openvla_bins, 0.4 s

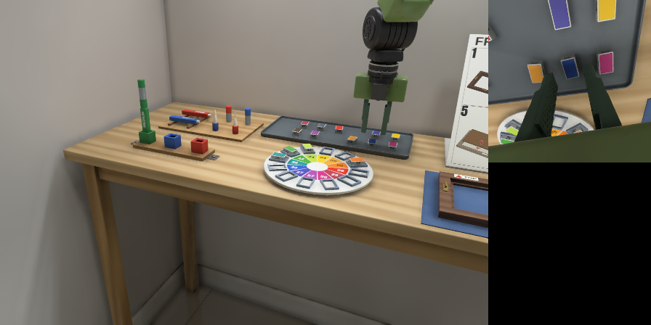R 315 -72 937, 0 91 41, 94 15 -32, 34. Base. Camera 361, 0 -91 -41

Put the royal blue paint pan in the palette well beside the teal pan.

128 139 132 128 128 128 83 128 128 128
